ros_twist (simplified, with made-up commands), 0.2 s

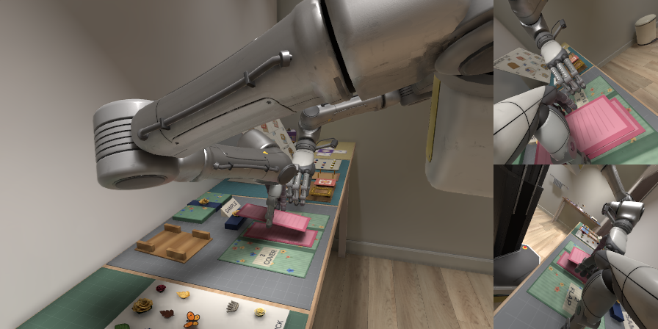R 477 -312 62, -3 13 -99, -19 97 14, 99, tips 9 -7 133, 25 109 135, 6 109 135, -11 109 131. L 488 -153 63, 0 0 -100, -27 96 0, 91, tips 10 2 134, 24 -105 136, 7 -106 135, -11 -105 131. Camera 97 541 426, 55 -79 -27, -83 -56 -4

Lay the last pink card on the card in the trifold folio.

right_twist: {linear: {x: 0.000, y: 0.000, z: 0.000}, angular: {x: 0.00, y: 0.00, z: 0.00}}
right_gripper: {position: 0.099}
right_thumb: {thumb_x: 0.000, thumb_y: 0.000, thumb_z: 0.000}
right_index: {index_x: 0.000, index_y: 0.000, index_z: 0.000}
right_middle: {middle_x: 0.000, middle_y: 0.000, middle_z: 0.000}
right_ring: {ring_x: 0.000, ring_y: 0.000, ring_z: 0.000}
left_twist: {linear: {x: -0.060, y: -0.042, z: -0.069}, angular: {x: 0.02, y: -0.03, z: -0.30}}
left_gripper: {position: 0.090}
left_thumb: {thumb_x: 0.000, thumb_y: 0.000, thumb_z: 0.000}
left_index: {index_x: 0.000, index_y: 0.000, index_z: 0.000}
left_middle: {middle_x: 0.000, middle_y: 0.000, middle_z: 0.000}
left_ring: {ring_x: 0.000, ring_y: 0.000, ring_z: 0.000}
